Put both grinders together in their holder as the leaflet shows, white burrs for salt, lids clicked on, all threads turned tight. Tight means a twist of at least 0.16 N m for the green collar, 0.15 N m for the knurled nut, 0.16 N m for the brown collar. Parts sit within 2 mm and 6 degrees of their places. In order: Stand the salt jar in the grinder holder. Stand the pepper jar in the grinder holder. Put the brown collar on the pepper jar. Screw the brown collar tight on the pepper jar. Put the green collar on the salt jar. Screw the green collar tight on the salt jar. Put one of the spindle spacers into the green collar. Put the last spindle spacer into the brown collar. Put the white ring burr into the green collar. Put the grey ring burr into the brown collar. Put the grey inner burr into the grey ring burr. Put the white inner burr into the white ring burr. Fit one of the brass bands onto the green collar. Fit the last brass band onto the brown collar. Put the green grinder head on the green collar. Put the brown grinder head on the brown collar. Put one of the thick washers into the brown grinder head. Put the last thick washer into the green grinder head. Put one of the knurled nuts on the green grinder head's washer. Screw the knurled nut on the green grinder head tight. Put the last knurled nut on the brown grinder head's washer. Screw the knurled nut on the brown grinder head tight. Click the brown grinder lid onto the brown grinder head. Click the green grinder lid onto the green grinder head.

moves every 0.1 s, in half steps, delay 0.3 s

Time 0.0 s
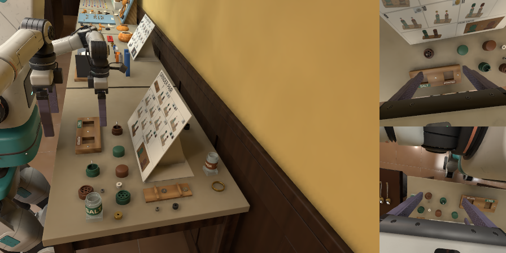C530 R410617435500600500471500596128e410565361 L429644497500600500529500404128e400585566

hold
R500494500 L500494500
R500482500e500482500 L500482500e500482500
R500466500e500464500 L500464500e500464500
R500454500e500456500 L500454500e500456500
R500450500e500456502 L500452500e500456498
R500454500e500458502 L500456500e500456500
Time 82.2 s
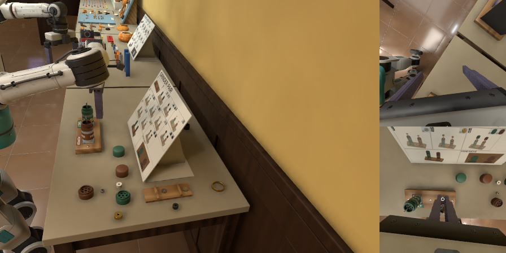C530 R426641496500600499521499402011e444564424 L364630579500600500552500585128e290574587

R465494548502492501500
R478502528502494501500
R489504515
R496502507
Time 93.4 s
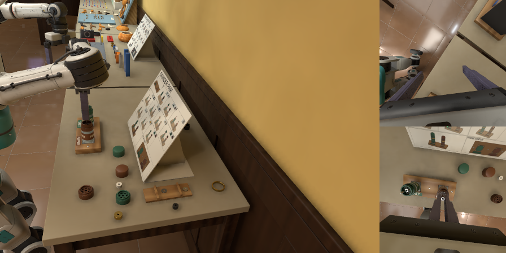C530 R416642488500600500529500404011e444565419 L364630579500600500552500585128e290575587

R500512500
R500512500
R500508500
hold
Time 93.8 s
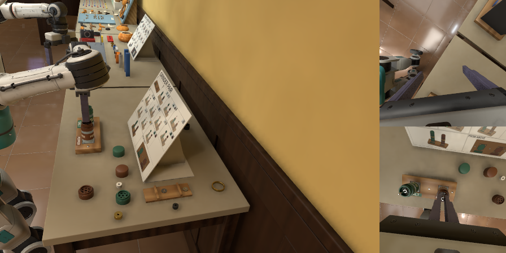C530 R416644488500600500529500404011e445566420 L364630579500600500552500585128e290575587

hold
hold
R500500500500500500511
hold
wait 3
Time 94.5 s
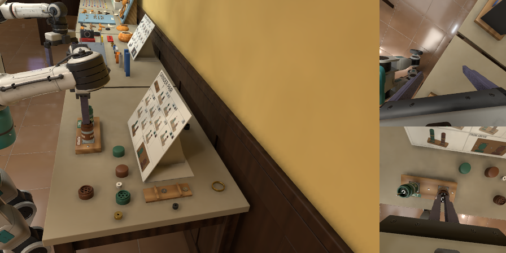C530 R416646488500600500529500404011e445566420 L364630579500600500552500585128e290575587

hold
R500494500
R502482500
R502464501
R500446500
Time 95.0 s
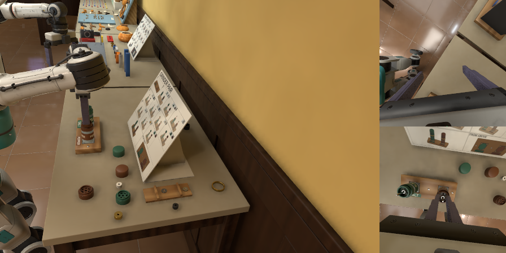C530 R416646488500600500529500404022e445566420 L364630579500600500552500585128e290575587

R498444500
R500458500
R500476500
R500490500
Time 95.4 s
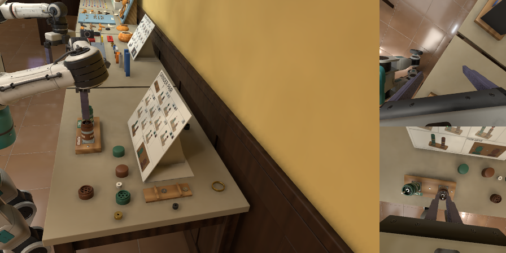C530 R416638488500600500529500404022e444563419 L364630579500600500552500585128e290575587

hold
hold
hold
B503500496
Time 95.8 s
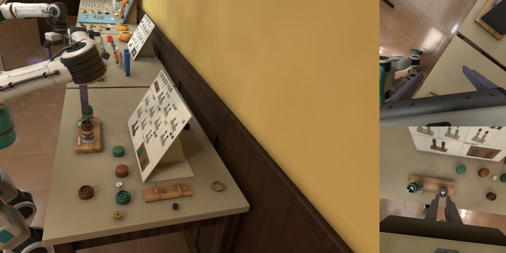C530 R416632488500600500529500404022e443561418 L364630579500600500552500585128e290575587

B509500484
B518499467
B527499452
R504502499 L506500499 B533499442
B535498437
